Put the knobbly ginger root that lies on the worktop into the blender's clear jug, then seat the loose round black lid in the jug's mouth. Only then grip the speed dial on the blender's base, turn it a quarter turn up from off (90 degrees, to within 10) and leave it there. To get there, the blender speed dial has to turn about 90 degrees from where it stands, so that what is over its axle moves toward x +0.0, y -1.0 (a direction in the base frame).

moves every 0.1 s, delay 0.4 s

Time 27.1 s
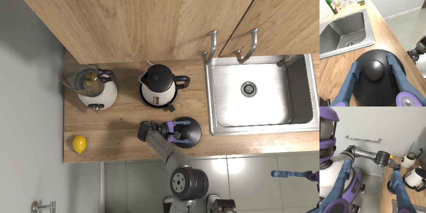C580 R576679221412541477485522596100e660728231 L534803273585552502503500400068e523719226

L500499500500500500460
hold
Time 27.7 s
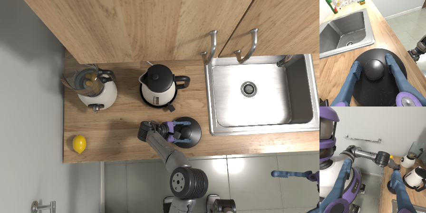C580 R576679221412541477485521596100e660728231 L534804273585553503503500400052e523719226

hold
hold
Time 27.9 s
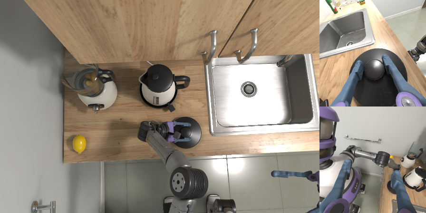C580 R576679221412541477485521596100e660728231 L534804273585553503503500400048e523719226

hold
hold
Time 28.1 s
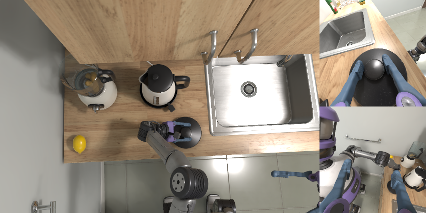C580 R576679221412541477485521596100e660728231 L534804273585553503503500400048e523719226

L498488500500499500500
L495474500500497500500
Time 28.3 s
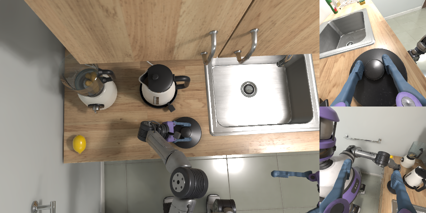C580 R576679221412541477485522596100e660728231 L534804273585553503503500400048e523719226

L490463501500496500500
L485457501500495500500
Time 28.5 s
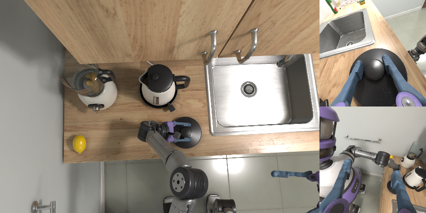C580 R576679221412541477485521596100e660728231 L534804273585553503503500400048e523719226

L477455502500493500500
L472456502499491499500
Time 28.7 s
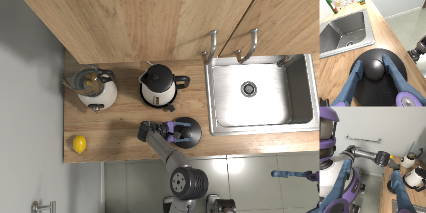C580 R576679221412541477485522596100e660729231 L534802273585552503504500400048e524718226

L468458502499491499500
L466460502500490499500
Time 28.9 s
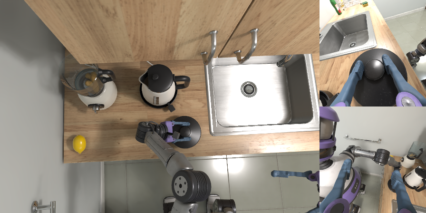C580 R576679221412541477485522596100e660728231 L532794273585553506507500400048e525712224

L464462502500489499500
L462463502500489499500
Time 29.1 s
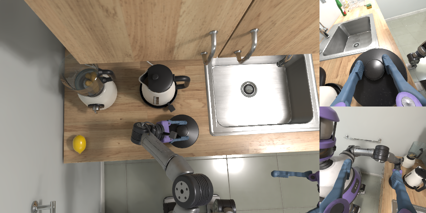C580 R576679221412541477485522596100e660729231 L527784273584553511513500401048e524705222

L460465502500489500500
L459466503500488500500
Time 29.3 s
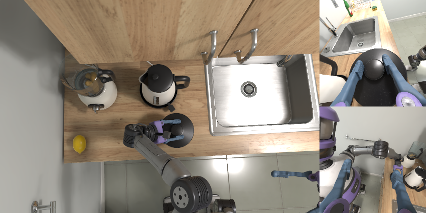C580 R576679221412541477485522596100e660729231 L520774274583552517520499402048e522699220

L459466503500487500500
L458467503500487500500
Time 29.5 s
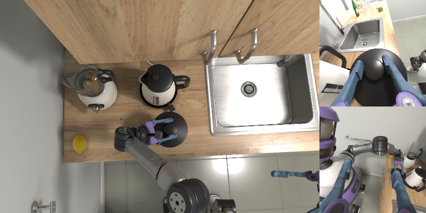C580 R576679221412541477485522596100e660729231 L512766274582552524529499404048e519694218

L457469503500487500500e480485491
L457470504500486499500e480486491
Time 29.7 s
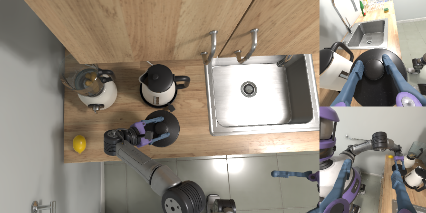C580 R576679221412541477485522596100e660729231 L503758275580552531537499407048e515690216

L456470504500485499500e482488491
L455471504500484500500
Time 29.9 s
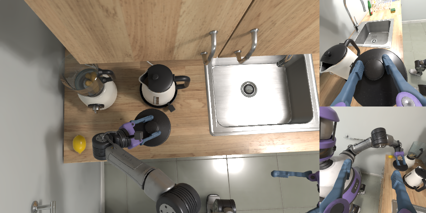C580 R576679221412541477485522596100e660729231 L494750275576552539546499411048e512686214

L455472505500483501500
L454472506500483501500
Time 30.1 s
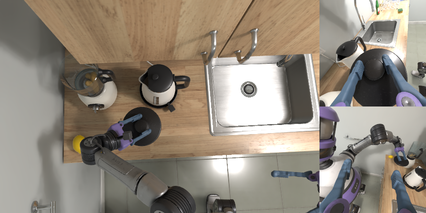C580 R576679221412541477485521596100e660729231 L484743276572552546554499416048e507683212

L455473507501482500500
L456475508501482500500
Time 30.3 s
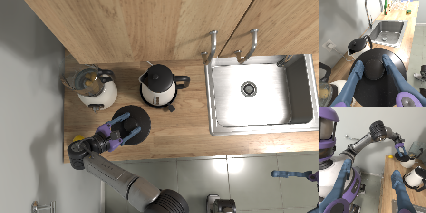C580 R576679221412541477485521596100e660729231 L474736277567551554564498423048e503680211

L460477509500482501500
L463479510500481501500
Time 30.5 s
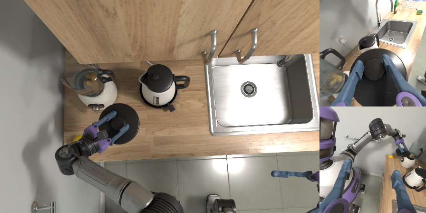C580 R576679221412541477485521596100e660729231 L464730278559552562573498432048e500679209

L467481512500481501500
L470482514500482501500
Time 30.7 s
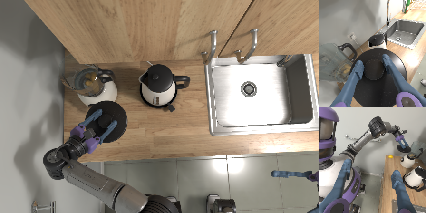C580 R576679221412541477485521596100e660729231 L454724280550552569582498442048e497677208

L475484516500483501500
L481487517500484501500
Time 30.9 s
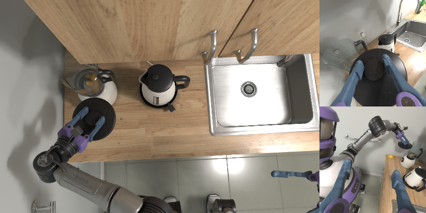C580 R576679221412541477485521596100e660729231 L444719282540552575589499454048e494677207

L489491515500488501500
L495494512500492500500
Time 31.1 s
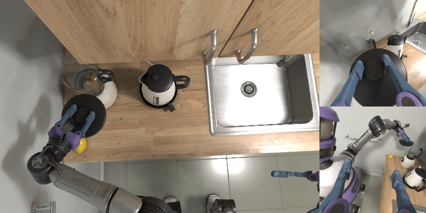C580 R576679221412541477485521596100e660729231 L437714284528552580594499467048e494677207

L499497507
hold
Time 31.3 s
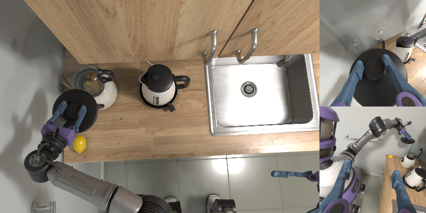C580 R576679221412541477485521596100e660728231 L431711288517553583598500480048e494678208

hold
hold
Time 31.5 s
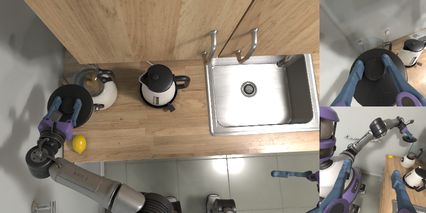C580 R576679221412541477485521596100e660728231 L428709291509553584599500490048e495679209

L501501511
L501502523
